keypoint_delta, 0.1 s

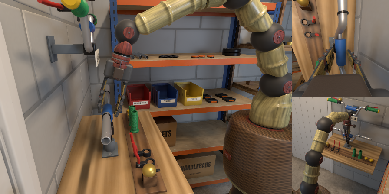R -138 253 616, -27 96 -5, -94 -28 -18, 48. Base. Camera 435, 0 32 95, 100 0 0

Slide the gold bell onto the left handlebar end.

R521472487510504495485496510 B500500500
